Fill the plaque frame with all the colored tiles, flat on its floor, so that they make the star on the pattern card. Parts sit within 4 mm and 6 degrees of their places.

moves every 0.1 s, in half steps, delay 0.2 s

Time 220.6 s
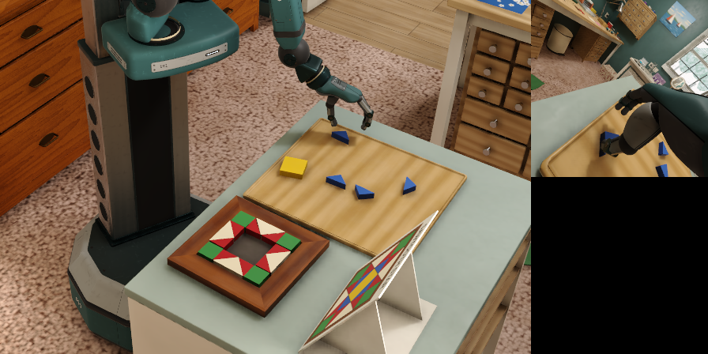C541 R565826686518598494594481473061t515508624i524585625m506585625e500696701

hold
hold
R497508497
R496516493500502500500
R496522493
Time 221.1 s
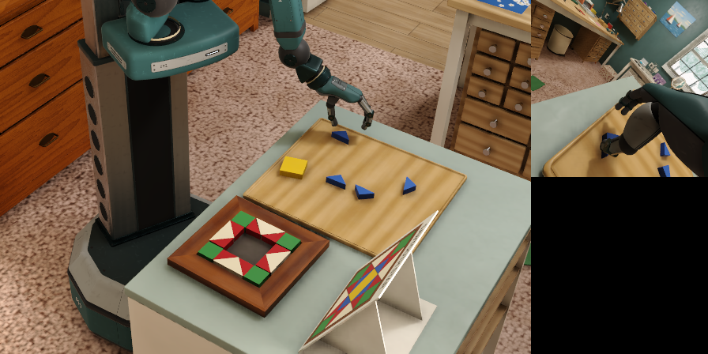C541 R565826686518598495594481473061t515508624i524585625m506585625e501696701

R496522493500502500500
R495514488500504500500
R493506480500506500500
R495500473500506500500
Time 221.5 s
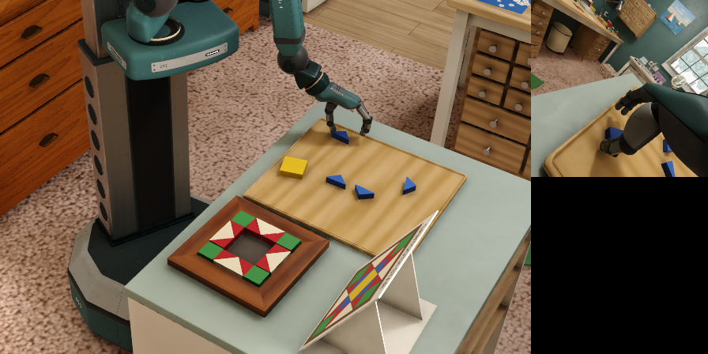C541 R564831684518598495594481471061t515508624i524585625m506585625e503699699

R496498469500506500500
R501498467500506500500
R504500468500506500500
R506500473500506500500
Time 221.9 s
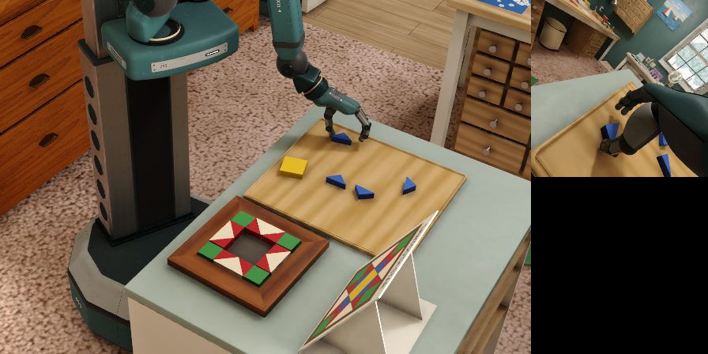C541 R563830679518598494593481467061t515508624i524585625m506585625e503700696

R505500482
hold
hold
R499500498
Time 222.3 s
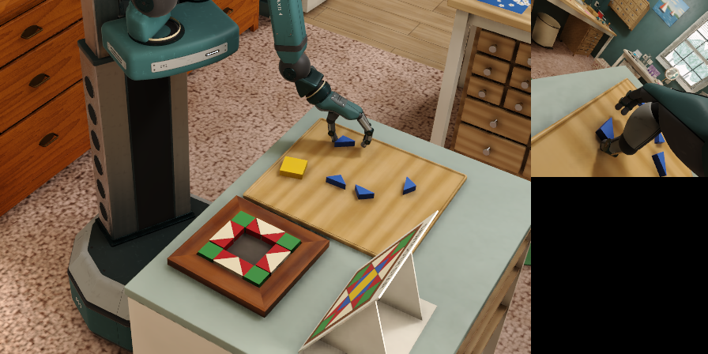C541 R564830675518598493592481465061t515508624i524585625m506585625e503700695

hold
R500498500
R498486501
R495474504501500502500t500508500i500494500m500494500
R497466505509506508500t500504500i500499500m500499500
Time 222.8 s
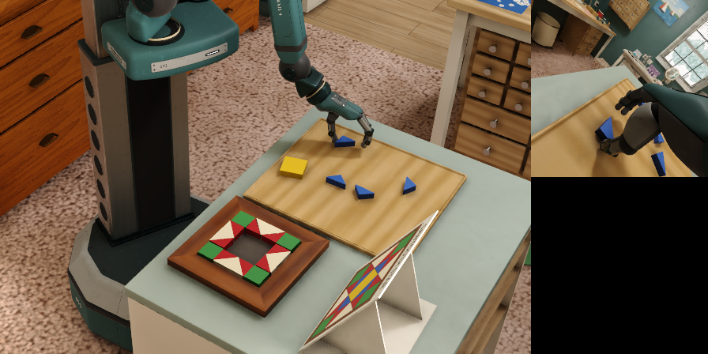C541 R564830675517598493592481465061t515508624i524585625m506585625e502699695

R498468510519512515500t500508500i500497500m500498500
R498484513520512517500i500495500m500496500
R495502512516510515500i500495500
R497506508t500503500i500495500
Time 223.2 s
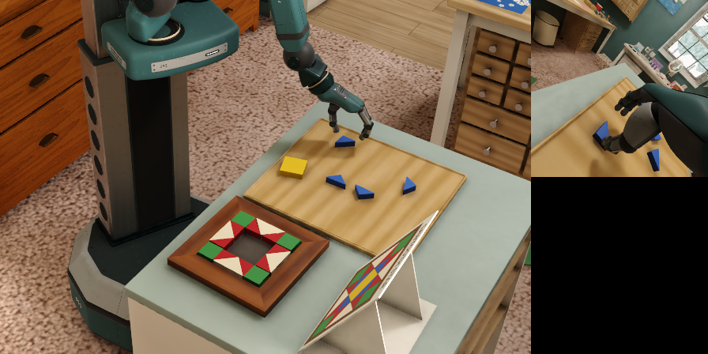C541 R563824678508600504590494457048t515516624i524579625m506580625e497694697

R500502503503502503500t500503500i500495500m500496500
Rm500496500
Rt500499500i500501500m500499500
Rt500503500i500499500m500499500
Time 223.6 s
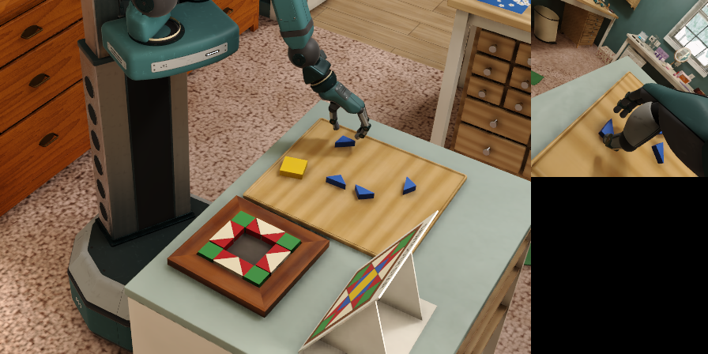C541 R563825678506600506590498456041t515519624i524574625m506576625e497694698

R500502500t500499500i500501500m501501500
R498514501500500500500t500503500i500497500m500498500
R498528501t500505500i500496500m500497500
R500536500
R500534500t500501500i500499500m500499500
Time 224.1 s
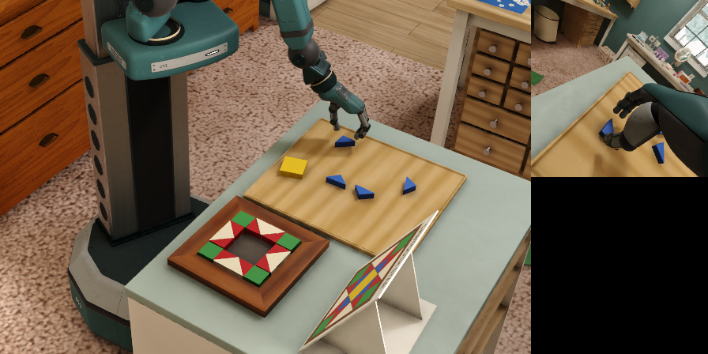C541 R563828679506600506590498456037t515521624i524573625m506574625e499696697

R500520500t500504500i500498500m500497500
Rt500503500i500496500m500496500
R500500500
Rt500502500i500497500m500496500
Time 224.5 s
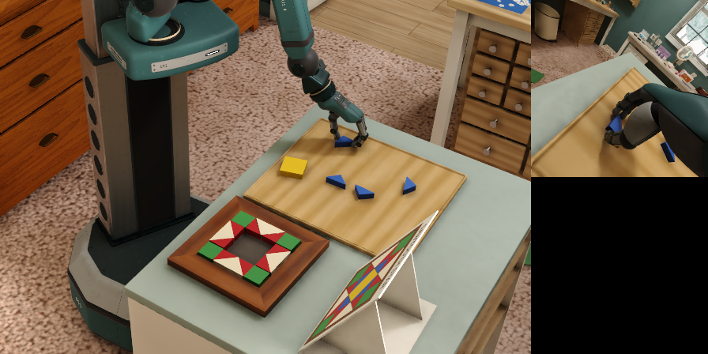C541 R563832679505600506590498456031t515524624i524570625m506571625e502699696

Rt500502500i500499500m500499500
Rt500505499i499498500m500498500
hold
Rt500506499i500497499m500497499
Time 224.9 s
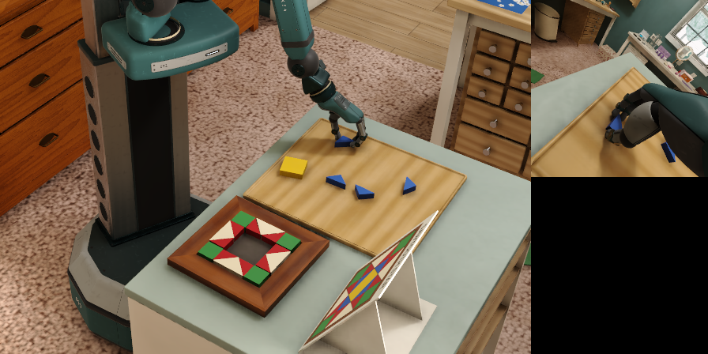C541 R563832679506600506590498456026t516527624i524567625m506569625e502699696

Ri500497499
Rt500503499i500499499
hold
hold
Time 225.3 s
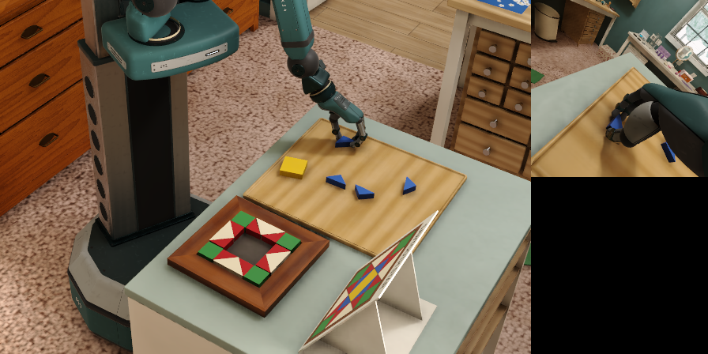C541 R563832679506600506590498456024t516528624i524565625m506568625e502699696

Rt500503500
hold
R500498500
R500484500
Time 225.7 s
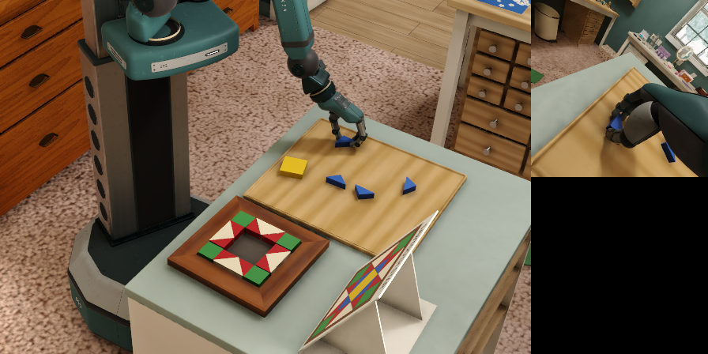C541 R563832679506600506590498456024t516528624i524566624m506568625e502699696

R499466498t500504499
R492444491i500499500
R483432475498504501500
R463450442494508502500
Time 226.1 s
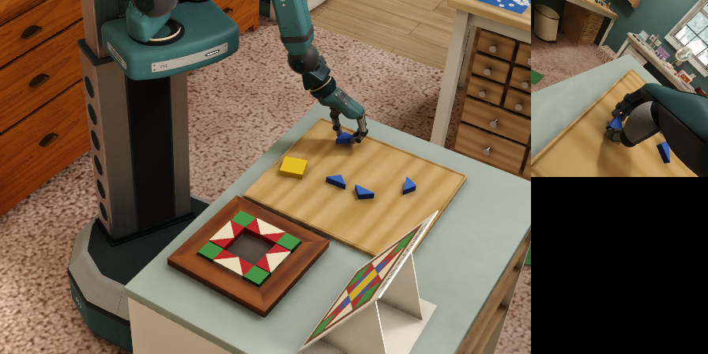C541 R562826678506600506590498456024t516528624i524566625m506568625e497694697

R445476413493512504500m500497499
R433496394491516505500t500505499i499498500m500496499
R431500388490516504500
R429500386488516505500
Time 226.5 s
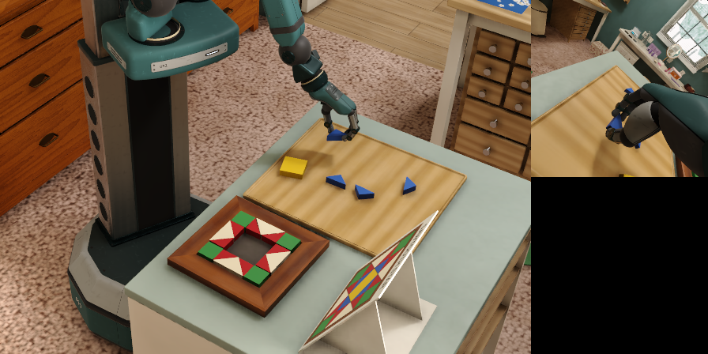C541 R553819663504600501586497449023t516528624i524566625m506568625e489689693

R427500386490516506500
R425500385491516508500
R425502385491516508500
R427500383490516506500
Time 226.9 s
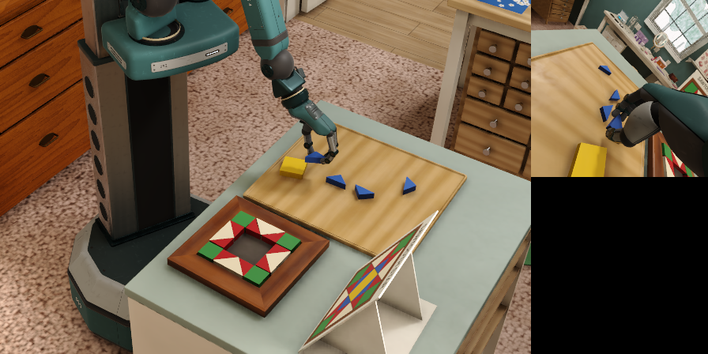C541 R539819640500600494580497440023t516528624i524565625m506568625e483689684

R427500383490514506500t499504499
R427500383491514508500i500499500
R425502385492514509500
R425502385492512509500
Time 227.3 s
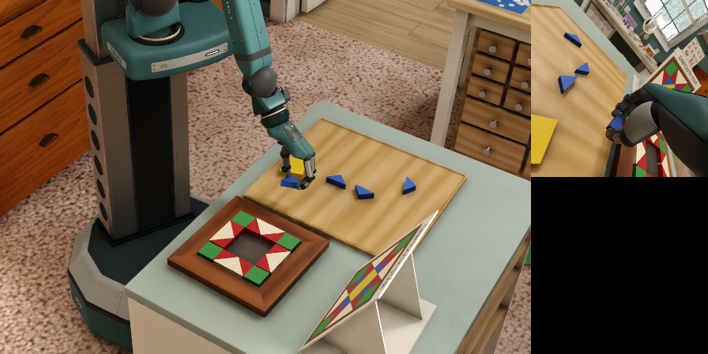C541 R523819614493599488572496431023t515528624i524565625m506568625e477691675

R427502386492510509500t500504499
R432510395492508509500m500497499
R438518405494506508500
R453524432495504507500t500503500
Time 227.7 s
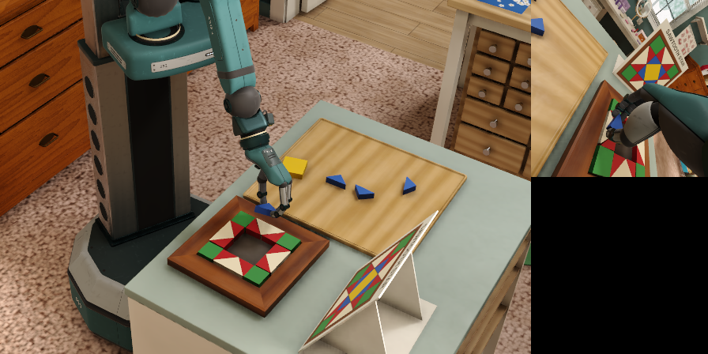C541 R510821592486598484568498426023t515528624i524565625m506568625e472696665

R470522457495502504500
R484514479
Rt501503499m501498500
Rt501502499i500501500
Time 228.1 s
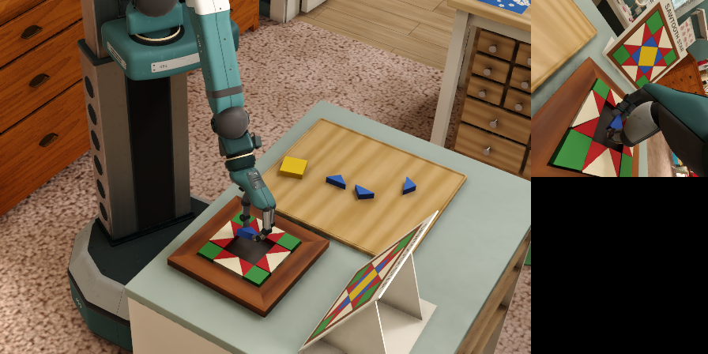C541 R505824584484597482567498425024t515528625i524565625m506568625e470701659

hold
Rt500501500m500499499
R499510498502504499500t500502500i500499500m500498499
R499520498503506497500t500504500m500497499
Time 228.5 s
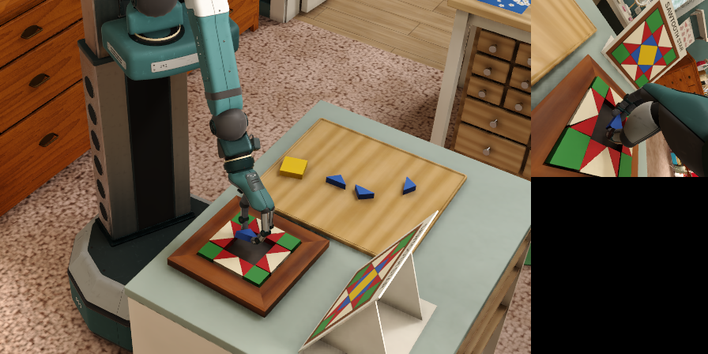C541 R504824584484597482567498425024t516528624i524566625m506568625e470701659

R499526498t500505499i499498500m500496499
R500524497t500503499i499499500m500497499
R500516500t500501500i500499500m500499500
Rt500498500i500501500m500502500
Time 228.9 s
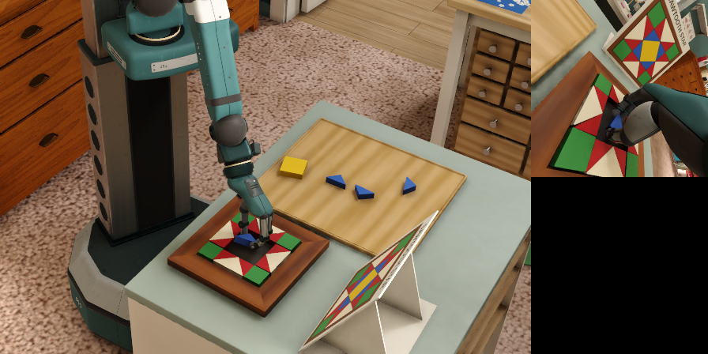C541 R504829584484597484565498424024t516528624i524565625m506568625e471704657

Rt500496500i500504500m500504500
Rt500495500i500505500m500505500
hold
Ri500503500m500501500
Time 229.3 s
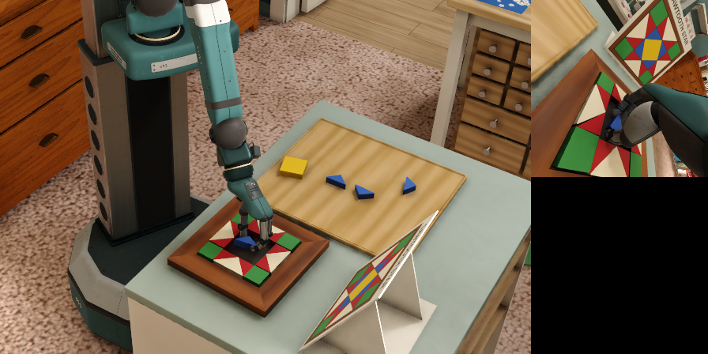C541 R504830584484597484565498424030t515525624i524569625m506572625e471705656

Rm500499500
R500498500t500499500
R500486500
R502472496500502497500t500494500i500505500m500505500
R503466479499512490500t500486500i500514500m500513500
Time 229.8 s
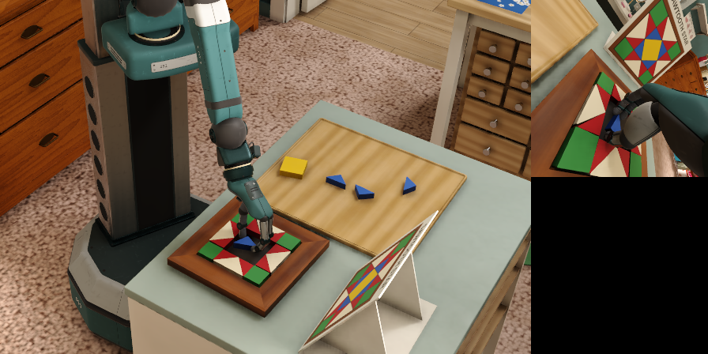C541 R504828584484597484565498424035t515522625i524572625m506572625e471704657

R506472458498522480500
R508486440496532471500
R509496434495536467500m500503500
R508502445496528471500
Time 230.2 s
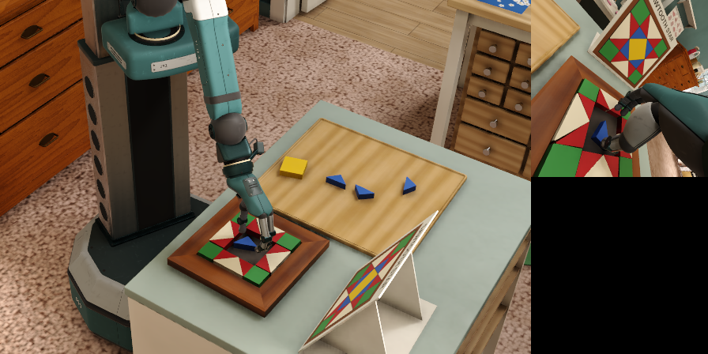C541 R506823577494599485553490416060t515510625i524585626m506584625e469704656

R505502463496518480500
R503500482496510490500
R499500493499504496500
hold
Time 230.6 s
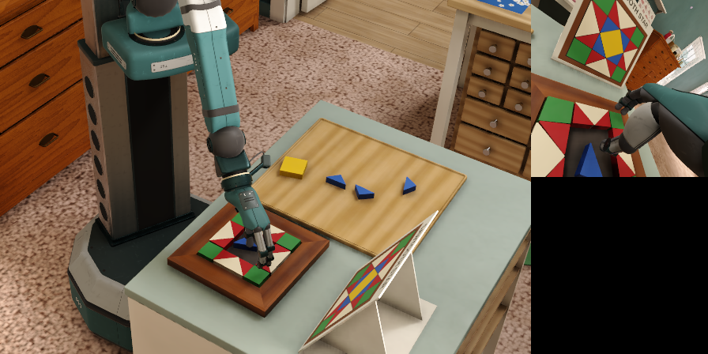C541 R508823568507598482537481409062t515508624i524585625m506585625e469708653

hold
R495508504
R494518505
R494524505
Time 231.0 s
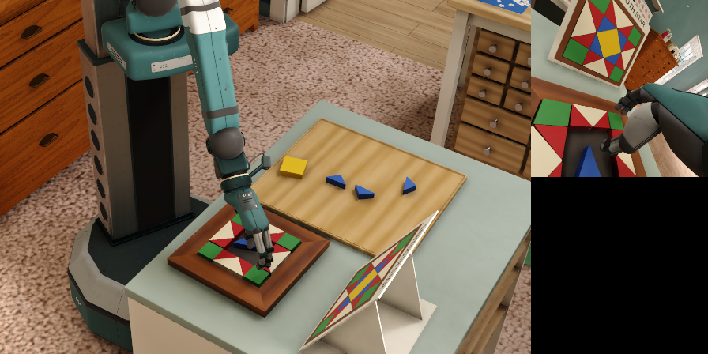C541 R507824568507598482536481409062t515508624i524585625m506585625e469708653

R497522505
R501514513
R503504521500498500500
R504500526
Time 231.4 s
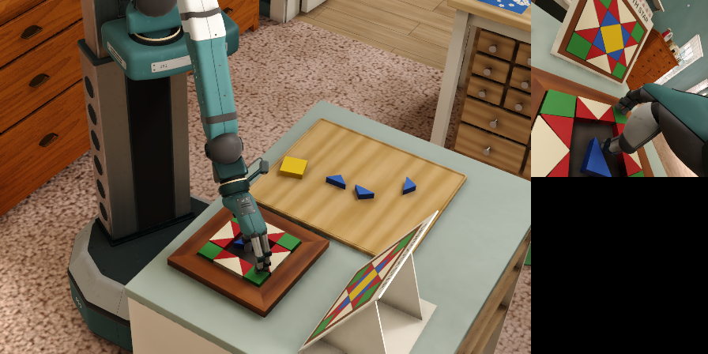C541 R507828570507598482537481409062t515508624i524585625m506585625e470710651

R503500524500498500500
R502500514
hold
hold
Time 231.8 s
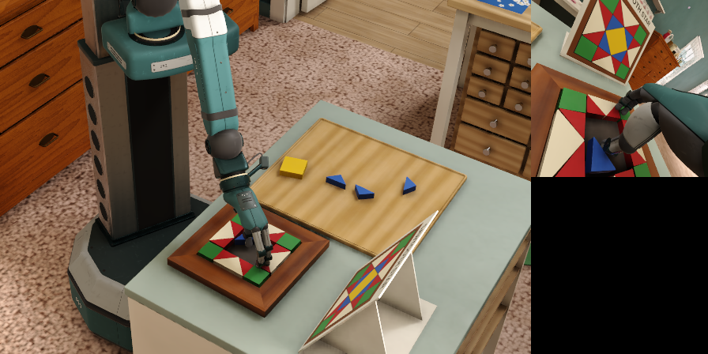C541 R507828574507598482538481409062t515508624i524585625m506585625e470708653

hold
R500500503
R498500507
R505500512500498500500
R512500514
R511500509500498500500
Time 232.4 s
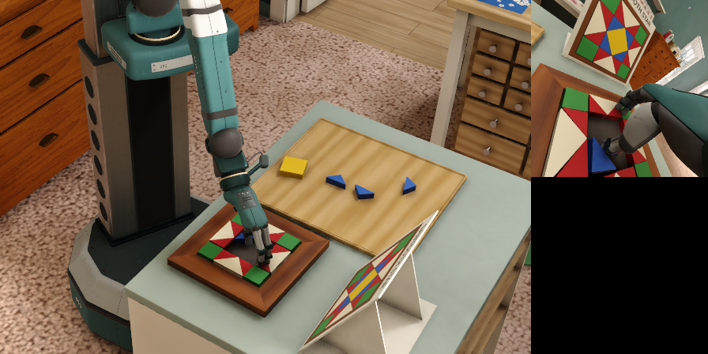C541 R507828576508598482538481410062t515508624i524585625m506585625e470708653

hold
hold
R500484497
R503466500t500506500i500494500m500494500
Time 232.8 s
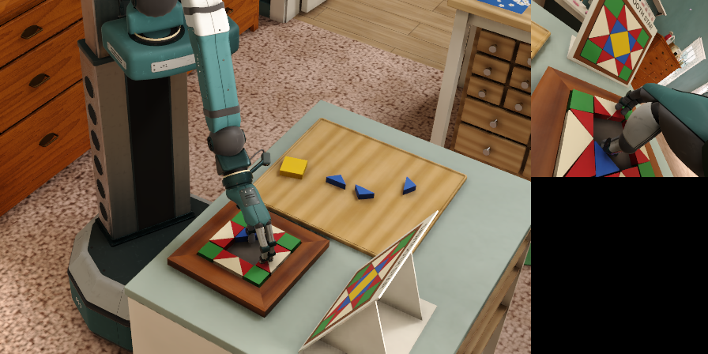C541 R509828577508598482539481410062t515508624i524585625m506585625e471708654

R520456523502500496500t500502500i500499500m500499500
R539458551506500492500t500506500i500498500m500497500
R560474580511500488500t500504500i500495500m500495500
R573490598512498484500t500504500i500495500m500495500
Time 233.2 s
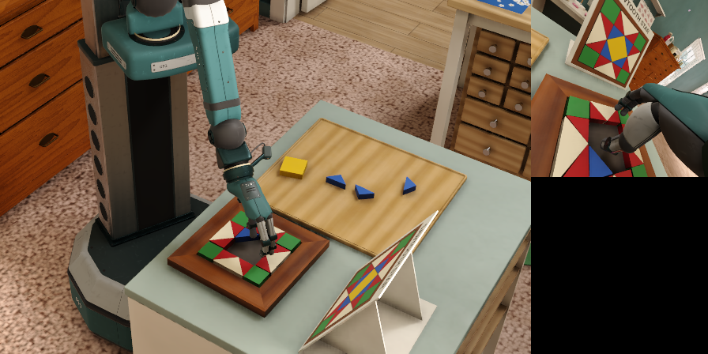C541 R513821581511598484539481410056t515512625i524583625m506583625e471702659

R580500606514498482500t500504500i500495500m500495500
R584502607517498483500t500504500i500495500m500495500
R584500607518496484500t500504500
R584500607517496485500t500501500i500499500m500499500
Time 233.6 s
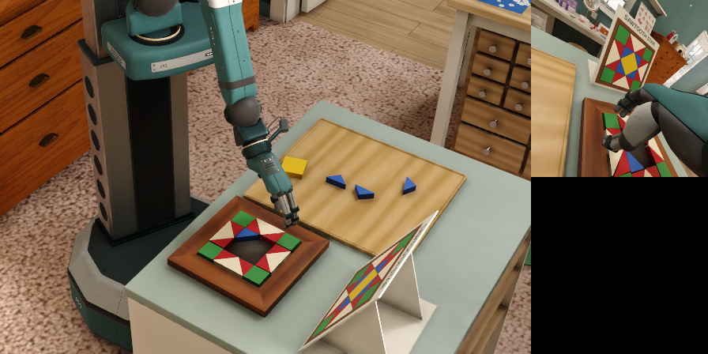C541 R526819599521598492538485409046t515516625i524577626m506577625e477697667

R585502609517496485500t500506499i500497499m500497499
R584504607518496487500t500501500i500499500m501500500
R580512603516494488500
R571522592515494490500m500501500
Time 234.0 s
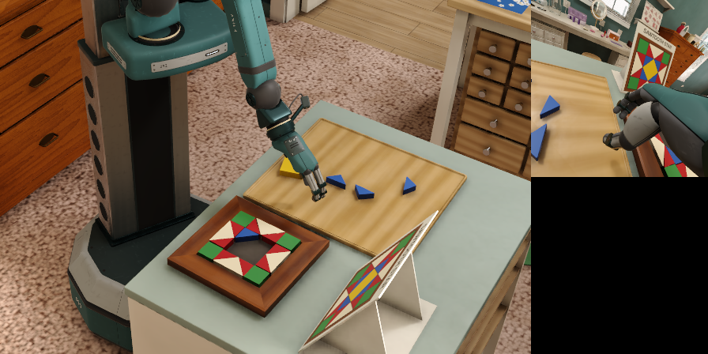C541 R542819621531595504539492408038t515520624i524574625m506573625e484695675

R552528569512496492500
R535526543508498493500
R517516522
R507506508
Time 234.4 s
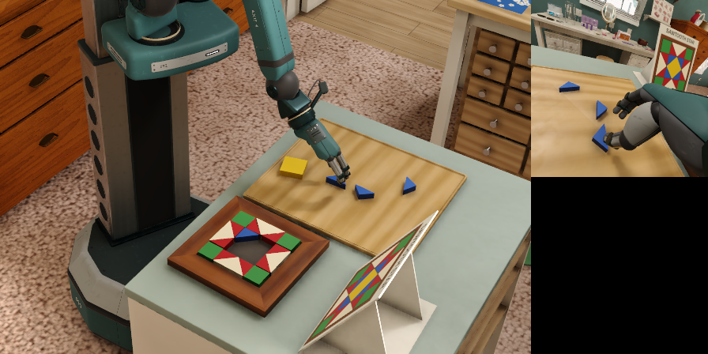C541 R555824638536592514542498409039t515520625i524574626m506574625e492698679

hold
hold
R501514502
R501530502
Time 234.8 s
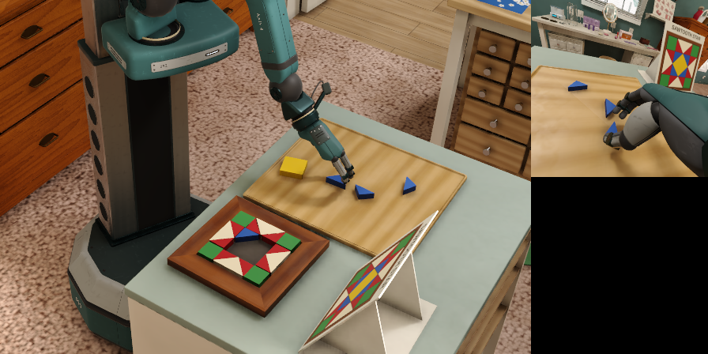C541 R556825639537592515542498409039t515520625i524574626m506574625e492699679

R500536500
R499532498t500504500i500496500m500496500
R497520500i500498500m500499500
Ri500497500m500497500
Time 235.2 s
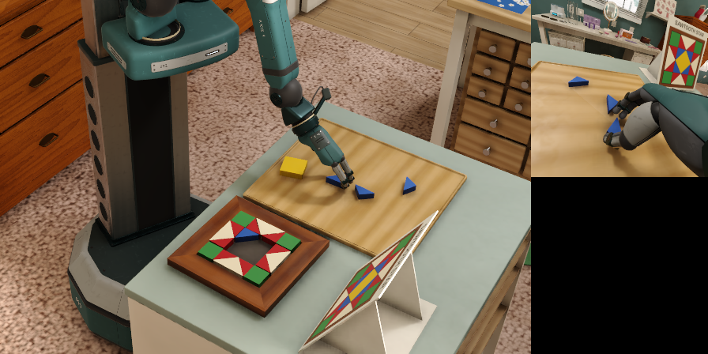C541 R556831640537592515542498409038t515520625i524573626m506573625e496704677

R500500500t500504500i500498500
R500500500500498503500t500506498i499496499m500497499
R503500500498492507500t499500500i500499500m500499500
R505498503493484514500i500501500m500499500
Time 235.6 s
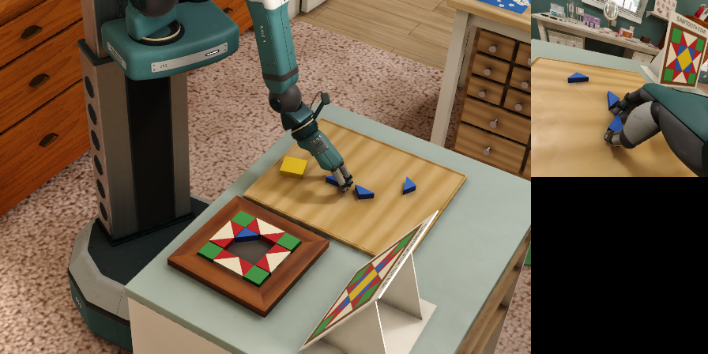C541 R556832640537592515542498409030t516525624i524569625m506571625e496704676

R510498505489474521500t499497501m500499501
R510498505486468523500
R510498505483464523500
R511498506482464521500
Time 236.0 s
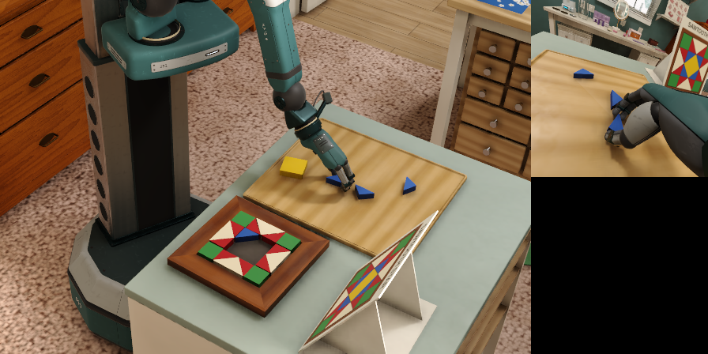C541 R557832640525596514554498416032t515523625i524570625m506570625e496703678

R509498508485468519500
R505498506488476513500t500504500i500496500m500496500
R503500503492486507500t501506499i500498500m500497499
Rt500504500i500497500m500497500
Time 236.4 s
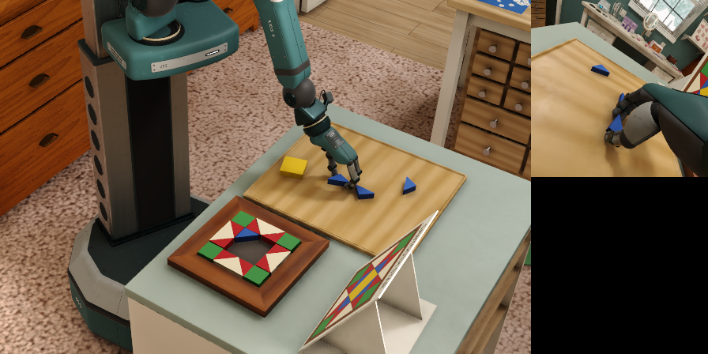C541 R558832641508599506573498431032t515523625i524570625m506570626e497703679

R501500502t500505499m500498499
Rt500507498i499497499m500497499
hold
Rm500496499
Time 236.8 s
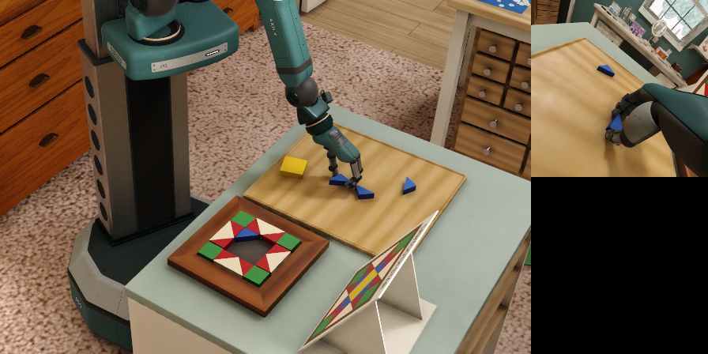C541 R558832641507600504576498434026t515526625i524567625m506567625e497703679

Ri500498500m500495499
hold
R500498500
R500486500
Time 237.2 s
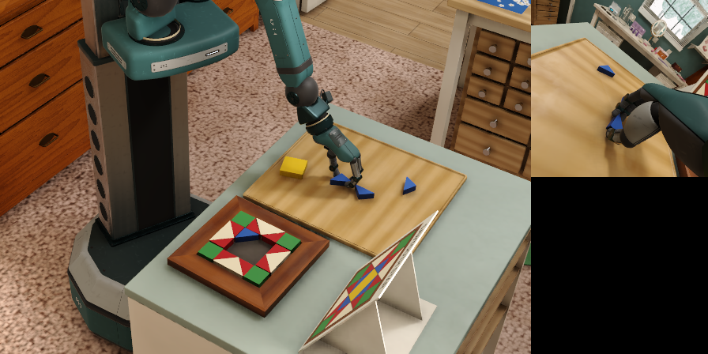C541 R558832641507600504575498434023t515528624i524566625m506567626e497703679

R499468498
R492444491502504499500
R482432479503512497500
R459450451506524492500
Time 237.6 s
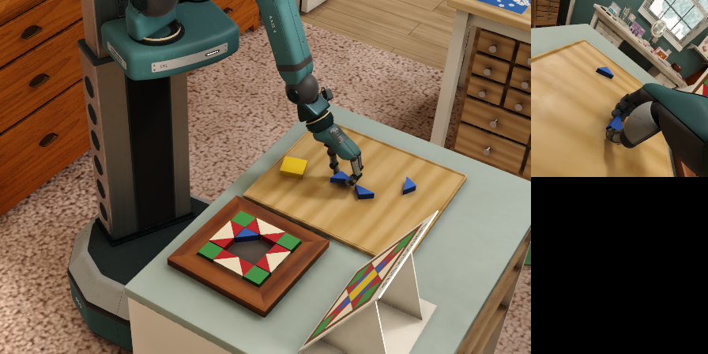C541 R558828641507600504575498434023t515528624i524566625m506567626e494699681

R436478424508538488500
R421494407508546485500t500505500
R414500402510548484500
R412500399508550482500m500496499
